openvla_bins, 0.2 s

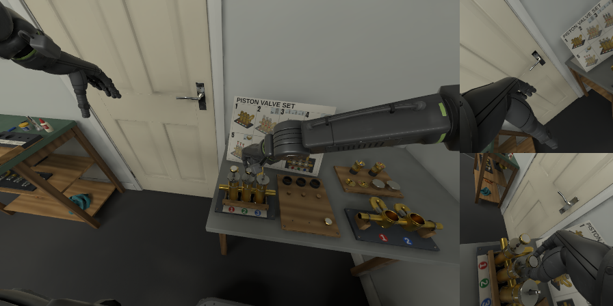R 62 52 505, 0 73 68, -52 -58 62, 12, tips 13 22 105, 13 56 106, 5 36 62, -8 34 56, -18 33 50. L -303 -119 383, 0 73 68, -15 67 -72, 81, tips 13 10 103, 18 -89 104, 3 -90 105, -11 -90 102, -24 -88 86. Base. Camera 561, 0 -73 -68

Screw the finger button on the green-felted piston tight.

128 128 128 128 128 128 0 129 137 124 130 113 123 128 128 128 128 128 128 128 128 128 128 128 128 128 128 128 255 128 128 128 128 128 128 128 128 128 128 128 128 128 128 128 128 128 128
